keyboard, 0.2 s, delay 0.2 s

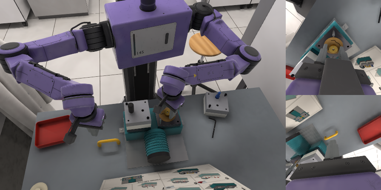R -172 628 295, 0 100 0, -99 0 15, 0. L 95 684 408, 0 100 1, 68 1 -73, 39. Base. Camera 807, -1 81 58, 100 1 0

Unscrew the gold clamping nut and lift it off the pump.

L> e1 x39
